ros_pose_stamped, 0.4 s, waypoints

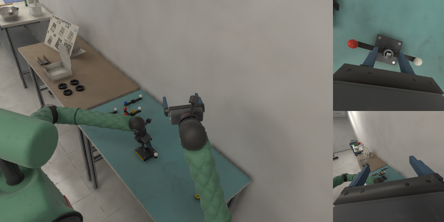R 637 -74 1548, 60 80 -7, 80 -59 11, 110. L 749 229 974, 34 -1 -94, -2 -100 0, 56. Base. Camera 34 -546 2125, 57 51 -64, 71 -70 7
right_pose: {position: {x: 0.6366, y: -0.0740, z: 1.5475}, orientation: {x: -0.636, y: -0.363, z: -0.626, w: 0.268}}
right_gripper: {position: 0.1100}
left_pose: {position: {x: 0.7486, y: 0.2288, z: 0.9736}, orientation: {x: 0.985, y: -0.009, z: 0.172, w: 0.001}}
left_gripper: {position: 0.0558}
base: {forward: 0.0000, left: 0.0000, turn_left: 0.000}

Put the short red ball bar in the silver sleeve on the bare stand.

right_pose: {position: {x: 0.6364, y: -0.0739, z: 1.5476}, orientation: {x: -0.636, y: -0.363, z: -0.627, w: 0.268}}
left_pose: {position: {x: 0.7449, y: 0.2462, z: 1.0317}, orientation: {x: 0.985, y: -0.008, z: 0.170, w: 0.003}}
base: {forward: 0.0001, left: 0.0000, turn_left: 0.000}
